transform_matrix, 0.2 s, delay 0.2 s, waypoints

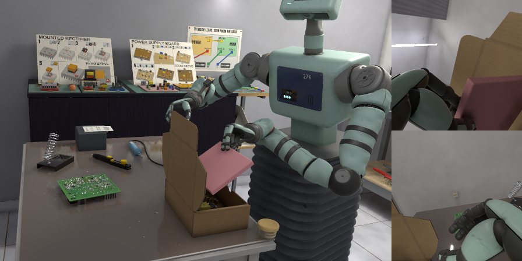R 491 -172 215, 42 75 -50, 87 -49 0, 26, tips 13 20 105, 18 59 106, 3 58 105. L 485 44 187, 79 35 -51, -58 14 -80, 7, tips 13 -20 105, 19 -39 104, 2 -39 104. Base. Camera 1190 764 513, -61 -74 -27, -78 62 7
right matrix: 0.245 0.873 0.422 0.491 0.441 -0.488 0.753 -0.172 0.864 0.001 -0.504 0.215; gripper: 0.026; thumb: 0.013 0.020 0.105; index: 0.018 0.059 0.106; middle: 0.003 0.058 0.105
left matrix: 0.202 -0.583 0.787 0.485 -0.927 0.145 0.345 0.044 -0.315 -0.799 -0.512 0.187; gripper: 0.007; thumb: 0.013 -0.020 0.105; index: 0.019 -0.039 0.104; middle: 0.002 -0.039 0.104
base: 0.000 0.000 0.000

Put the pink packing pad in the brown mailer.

right matrix: 0.244 0.873 0.422 0.491 0.441 -0.487 0.754 -0.170 0.864 0.002 -0.504 0.216; thumb: 0.013 0.021 0.104; middle: 0.003 0.059 0.105
left matrix: 0.197 -0.577 0.792 0.486 -0.928 0.151 0.340 0.031 -0.316 -0.802 -0.506 0.179; gripper: 0.000; thumb: 0.014 -0.040 0.099; index: 0.016 -0.027 0.098; middle: 0.004 -0.033 0.102
base: -0.001 0.000 0.001
